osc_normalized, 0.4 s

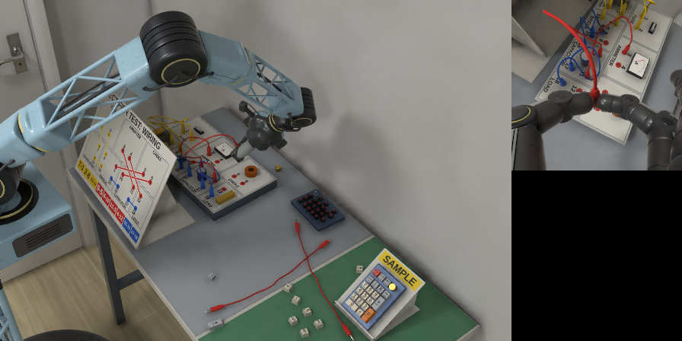R 702 -72 188, -20 63 -75, 92 38 7, 3, tips 0 -16 158, 30 97 175, 0 11 161, -30 97 175. Base. Camera -204 -1207 1358, 49 58 -65, 76 -64 1

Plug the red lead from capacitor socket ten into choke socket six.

[0.045, 0.062, -0.359, 0.353, 0.079, 0.039, 0.99, 0.000, 0.007, -0.005, 0.000, -0.015, 0.007, 0.000, -0.006, -0.012, 0.000, -0.012, 0.006, 0.000, 0.000, 0.000]
